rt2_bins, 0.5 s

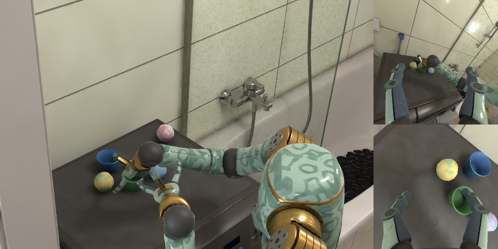R 486 -290 92, 55 -28 -79, -10 -96 27, 74, tips 0 -42 97, 0 42 97. L 337 -31 339, 37 -93 -7, -85 -37 39, 83, tips 0 50 96, 0 -49 97. Camera 185 1048 1223, 7 -82 -57, -99 -11 4

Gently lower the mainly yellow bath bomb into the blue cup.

0 147 108 123 128 126 123 26 128 128 128 128 128 128 128 128 128 128 128 128 0 128 128 128 128 128 128
